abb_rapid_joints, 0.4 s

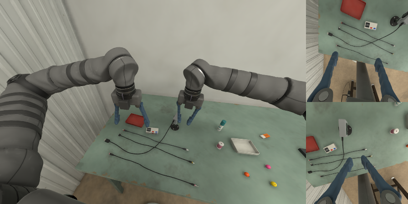R joints 99 25 -89 102 -118 114 -133, 481 -53 218, -1 0 -100, -12 -99 1, 28. L joints 97 49 -76 129 -120 128 -136, 374 181 264, 0 0 -100, 13 -99 0, 124. Camera 104 20 618, 76 18 -62, 23 -97 0
T_ROB_R: MoveAbsJ [98.7,25.3,-89.4,102.3,-118.1,113.7,-133.0], vmax, fine, tool0;
T_ROB_R: g_MoveTo 28.5;
T_ROB_L: MoveAbsJ [96.9,49.0,-75.7,128.9,-119.6,127.9,-136.2], vmax, fine, tool0;
T_ROB_L: g_MoveTo 124.0;

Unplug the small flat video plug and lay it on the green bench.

T_ROB_R: MoveAbsJ [91.8,15.6,-90.7,86.1,-123.5,109.4,-125.9], vmax, fine, tool0;
T_ROB_R: g_MoveTo 28.3;
T_ROB_L: MoveAbsJ [96.8,49.1,-75.7,128.9,-119.5,127.8,-136.2], vmax, fine, tool0;
